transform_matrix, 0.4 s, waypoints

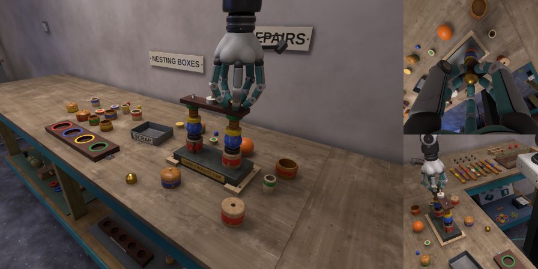R 618 -57 219, 0 0 -100, -99 -12 0, 35, tips 0 -26 147, 24 -8 147, 15 21 147, -15 21 146, -24 -8 146. Base. Camera 232 -396 387, 57 69 -45, 77 -64 -1
matrix: 0.123 -0.992 0.001 0.618 -0.992 -0.123 0.001 -0.057 -0.001 -0.001 -1.000 0.219; gripper: 0.035; thumb: 0.000 -0.026 0.147; index: 0.024 -0.008 0.147; middle: 0.015 0.021 0.147; ring: -0.015 0.021 0.146; little: -0.024 -0.008 0.146
base: 0.000 0.000 0.000

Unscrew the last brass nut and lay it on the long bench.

matrix: 0.146 -0.989 0.000 0.618 -0.989 -0.146 0.000 -0.057 0.000 0.000 -1.000 0.219; gripper: 0.024; thumb: 0.000 -0.020 0.147; index: 0.019 -0.007 0.147; middle: 0.012 0.017 0.147; ring: -0.012 0.017 0.146; little: -0.020 -0.007 0.146
base: -0.001 0.000 0.000
